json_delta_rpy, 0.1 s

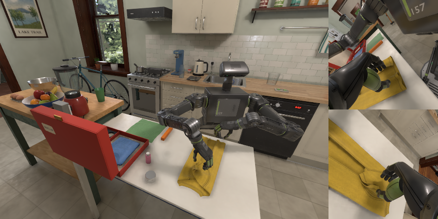R 510 -276 879, -6 -18 -98, 39 90 -19, 37, tips 15 21 124, 21 73 125, 4 73 125, -12 73 121, -27 75 109. L 281 -87 882, -7 -20 -98, 48 85 -21, 37, tips 15 -21 124, 21 -72 125, 4 -72 125, -13 -73 122, -28 -75 109. Base. Camera 1073 -468 1469, -89 0 -45, 0 100 1

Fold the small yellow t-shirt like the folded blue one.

{"right": {"position": {"x": -2.4, "y": -0.3, "z": -5.8}}, "left": {"position": {"x": -0.3, "y": -0.3, "z": 0.1}}}
